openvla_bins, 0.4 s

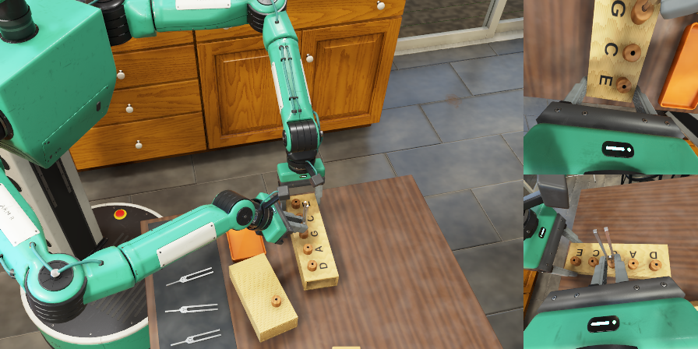R 89 117 1271, 71 21 67, 37 70 -61, 15. L 100 73 1394, 3 78 63, -99 13 -11, 80. Camera 1132, -1 -66 -75

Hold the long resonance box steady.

128 129 129 128 127 128 69 128 128 128 128 128 128 161
